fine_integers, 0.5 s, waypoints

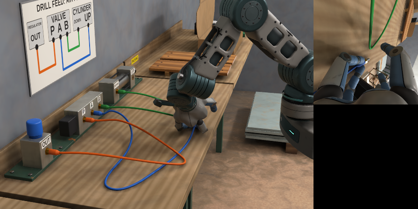R 448 -35 884, -26 -71 -66, -83 -19 53, 69, tips 0 -18 155, 69 0 162, 0 70 162, -17 0 155. Base. Camera 625 1302 1445, -4 -94 -35, -100 4 -1
44796,-3476,88404,19356,-12401,2284,6901,0,-1764,15493,6856,0,16212,0,7037,16167,-1671,0,15520,0,0,0

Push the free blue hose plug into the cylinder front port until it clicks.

44935,-3742,89524,19366,-12369,2259,6861,0,864,13858,8386,0,15882,0,8568,15761,2493,0,12039,2,0,-4
